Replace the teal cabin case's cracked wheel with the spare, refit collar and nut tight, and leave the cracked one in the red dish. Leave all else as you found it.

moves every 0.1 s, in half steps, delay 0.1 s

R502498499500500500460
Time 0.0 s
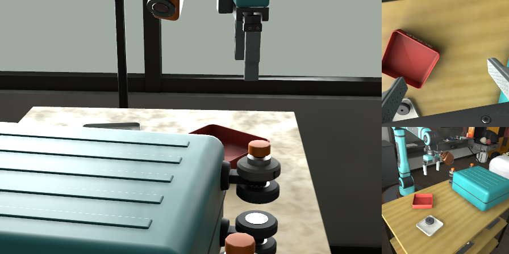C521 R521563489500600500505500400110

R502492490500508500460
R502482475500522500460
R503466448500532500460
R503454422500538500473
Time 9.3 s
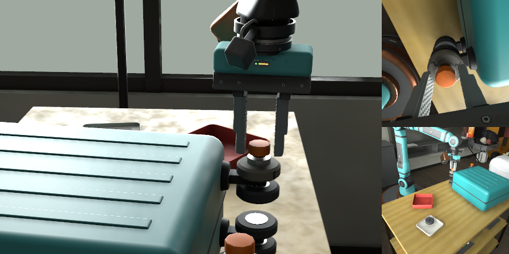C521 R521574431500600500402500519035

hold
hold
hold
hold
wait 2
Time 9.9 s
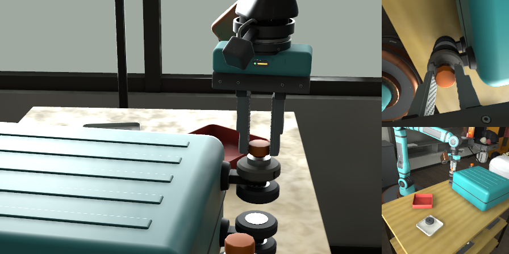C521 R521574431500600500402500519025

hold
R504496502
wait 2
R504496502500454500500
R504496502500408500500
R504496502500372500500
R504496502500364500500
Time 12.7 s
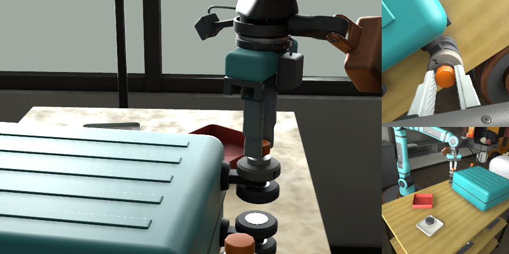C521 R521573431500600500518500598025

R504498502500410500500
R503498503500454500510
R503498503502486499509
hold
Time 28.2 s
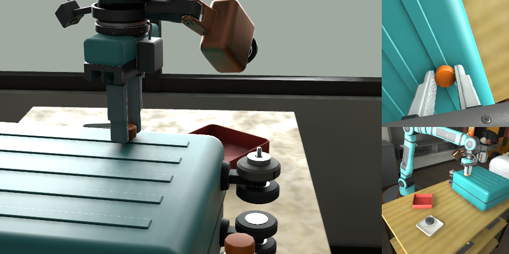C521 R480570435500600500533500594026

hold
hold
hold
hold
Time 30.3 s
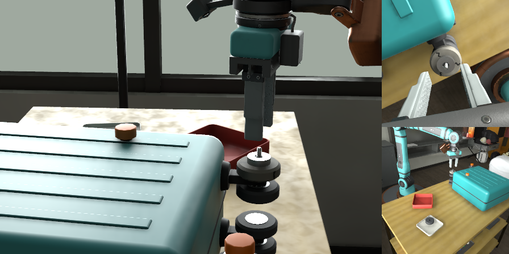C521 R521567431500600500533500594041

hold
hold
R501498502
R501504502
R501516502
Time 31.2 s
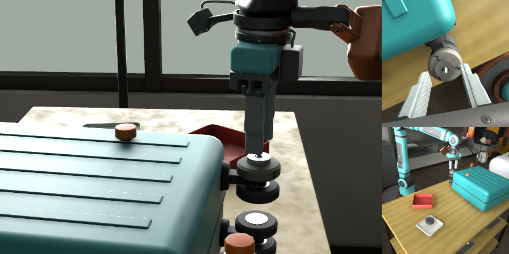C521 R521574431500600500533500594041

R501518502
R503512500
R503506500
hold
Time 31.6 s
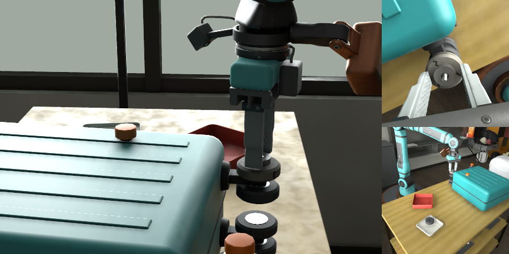C521 R521576431500600500533500594041

hold
R501498502500500500460
hold
hold
hold
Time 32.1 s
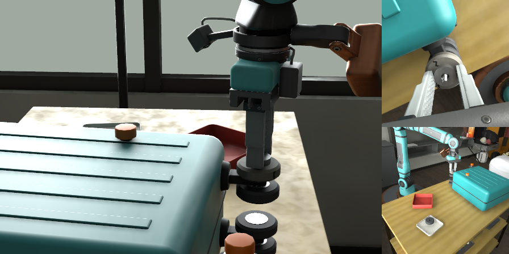C521 R521577431500600500533500594027

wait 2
R501474502
R500452500
R488436502
R471440503
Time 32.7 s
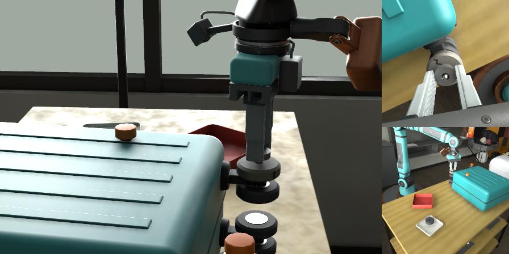C521 R521572431500600500533500594027

R439456504
R410474505
R395492505
R396504506
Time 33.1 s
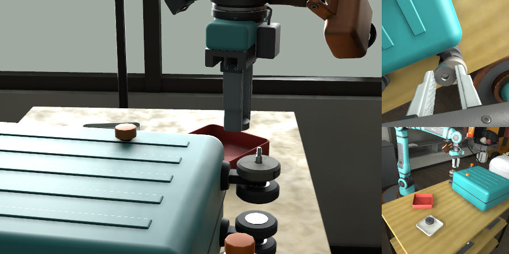C521 R509565432501600500533500594027

R417518507
R443528503
R471528503
R490522501
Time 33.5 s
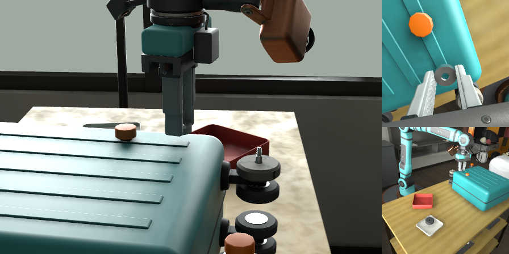C521 R494569433501600500533500594027

R500512503
R501504502
hold
hold
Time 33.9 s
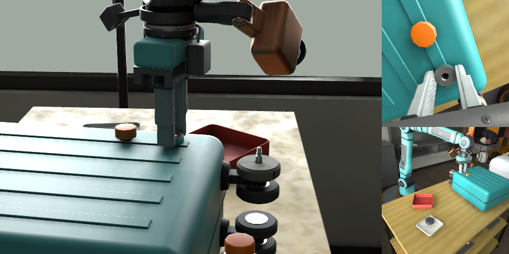C521 R494570433500600500533500594027

R501502502500500500515
hold
hold
R503498500
hold
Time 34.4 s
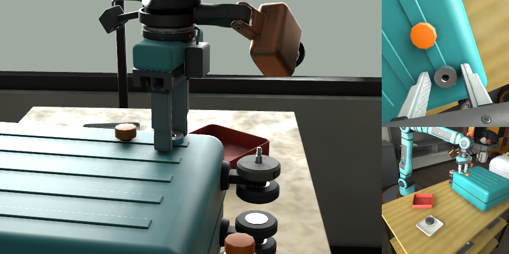C521 R494571433500600500533500594042

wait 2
R501488502
R506480501500500500525
R521472500
R543474498
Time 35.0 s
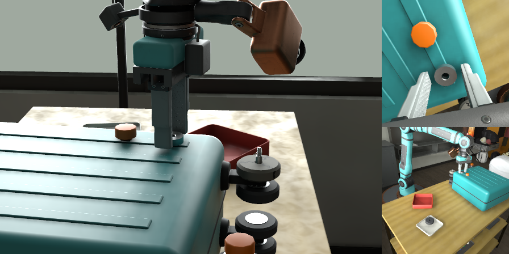C521 R494569433500600500533500594057

R574482498
R598492496
R607502497
R600504495
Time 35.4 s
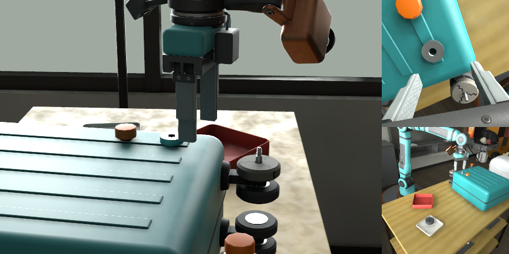C521 R507567432500600500533500594067

R576506497500500500500
R553504498
R528500500
hold
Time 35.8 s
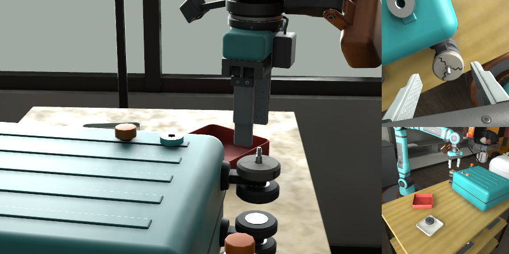C521 R520568431500600500533500594067

hold
hold
R504512502
R504526502
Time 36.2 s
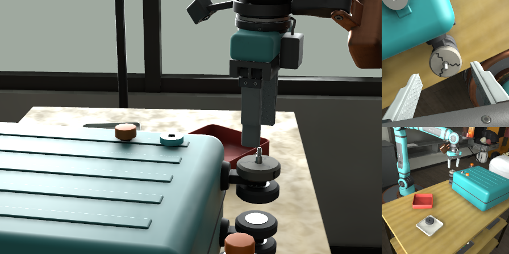C521 R521568431500600500533500594067

R504542502
R503546500
R503544500
R503538500
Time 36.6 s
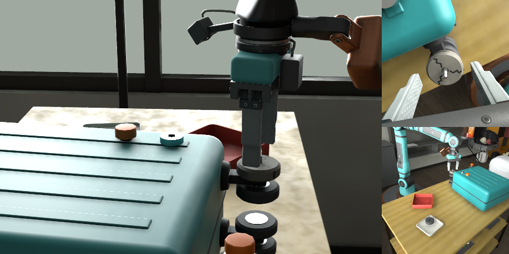C521 R521576431500600500533500594067

R501526502
R501516502
hold
hold
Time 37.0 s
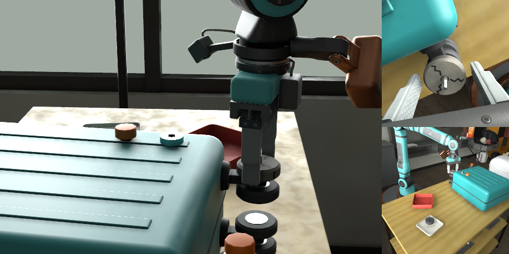C521 R521580432500600500533500594067

hold
R501498502500500500460
R501498502500500500460
R501498502500500500460
R503496500500500500490
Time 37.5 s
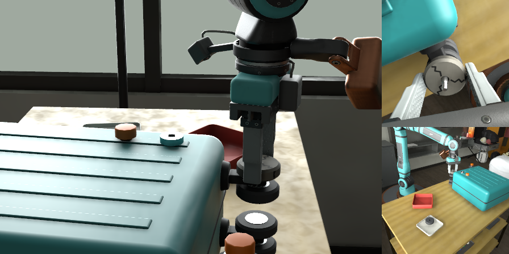C521 R521580432500600500533500594052

R503496500500500500490
R503498500500500500490
R501498502
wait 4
R503480500
R503462500
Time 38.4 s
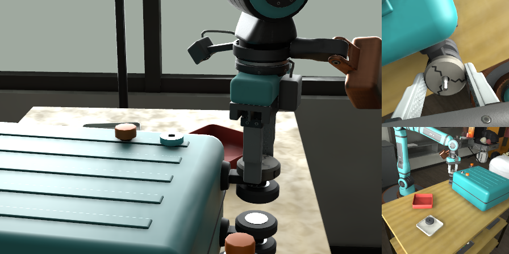C521 R521580432500600500533500594052

R501442502
R501436504
R498438523500502500500
R497450547500504500500
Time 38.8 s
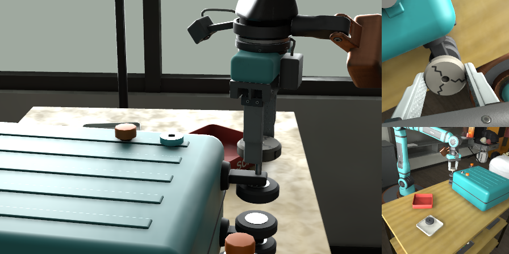C521 R521571432501600500533500594052

R493464582500506500500
R490476607501508502500
R489486624501508502500
R490492628501508502500
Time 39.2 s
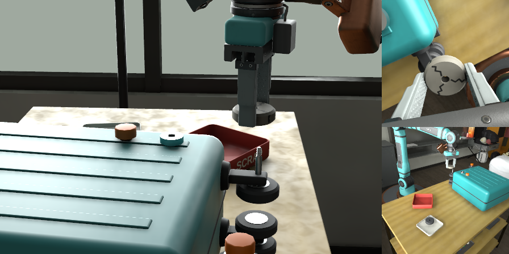C521 R519565446500600500537500593052

R490504628500508500500
R489514627500508500500
R489526624503508500500
R489532624503508500500
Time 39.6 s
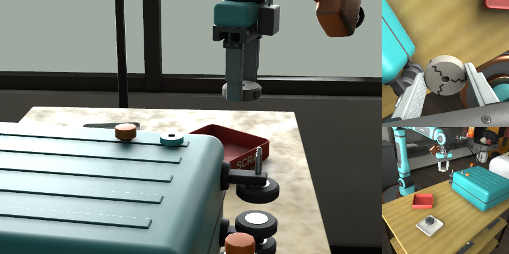C521 R517566468500600499541501591052

R489538621503508500500
R489540621
R489544621503506500500
R489548618503508500500
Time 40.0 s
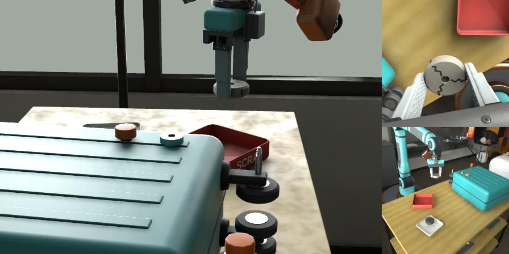C521 R515573490500600499545501589052

R491556614503508500500
R490566607500508500500
R492574590500508500500
R494578570502508499500
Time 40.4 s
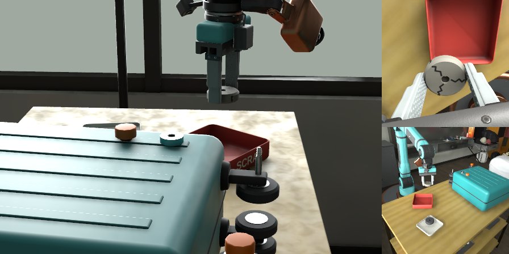C521 R513583509500600499549501587052

R496566542503508500500
R500550521503506500500
R501526507
R501510502
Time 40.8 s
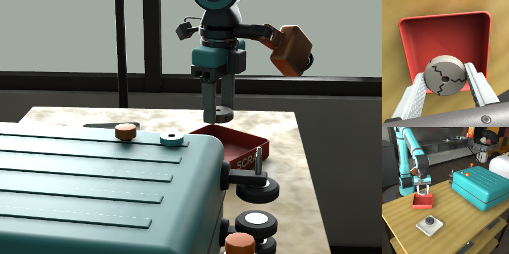C521 R512595517500600500553500585052

hold
hold
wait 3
R502496496
hold
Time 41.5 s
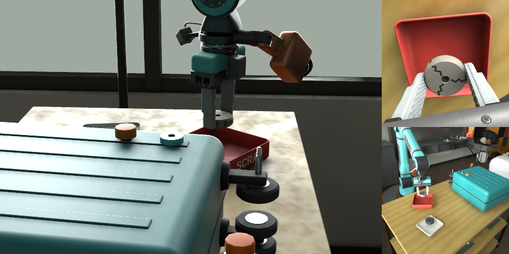C521 R512596517500600500553500585052

R502496496
hold
hold
R502526499
R502556499
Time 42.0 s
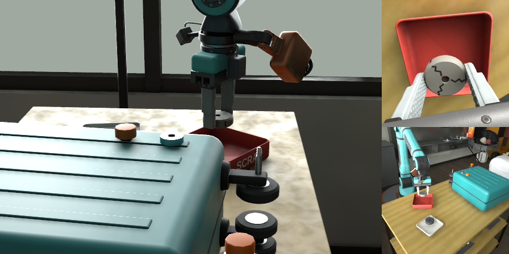C521 R512596517500600500553500585052

R502580499
R502578499
R502562499
R502540499
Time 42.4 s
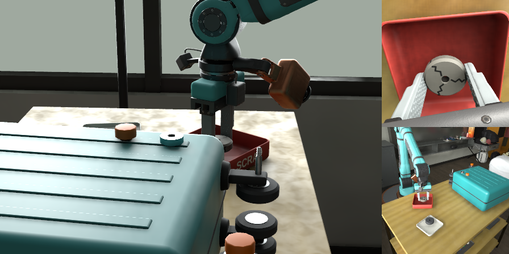C521 R512611517500600500553500585052

R502518499
hold
hold
R502502499500502500515
hold
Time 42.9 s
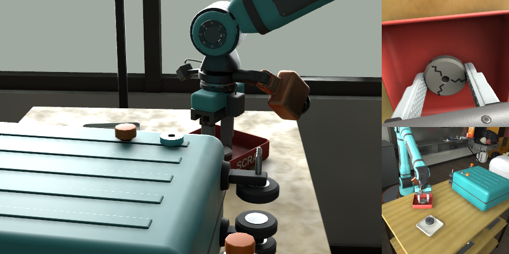C521 R512612517500600500553500585052

hold
hold
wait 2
R502482499
R502466499
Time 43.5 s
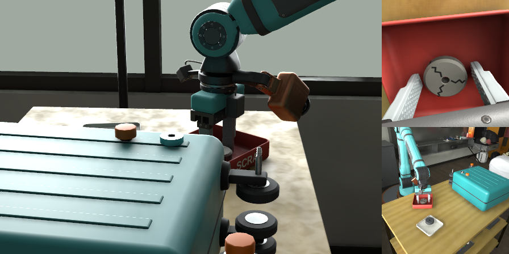C521 R512613517500600500553500585067

R502448499
R498440501
R484444508
R459450519
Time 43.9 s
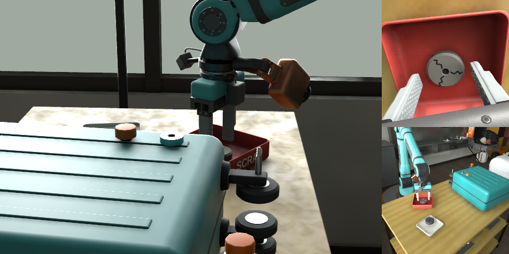C521 R512604517500600500553500584067

R429466533
R404476544500502500500
R392488551
R387494555
